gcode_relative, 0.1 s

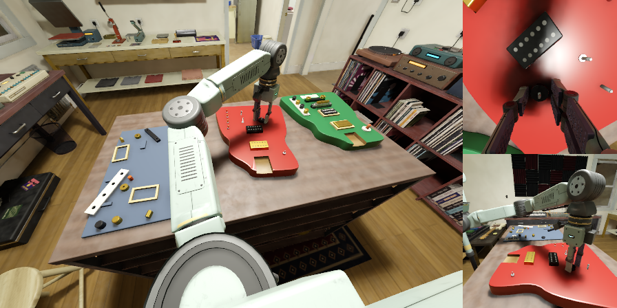R 764 -289 66, 0 0 -100, 77 64 0, 36. Base. Head -14 48. Camera 232 -19 466, 65 -16 -74, -24 -97 0

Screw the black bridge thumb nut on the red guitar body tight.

G91 G1 X-0.3 Y-0.5 Z-0.7 A0.0 B0.0 C1.9 S41.6
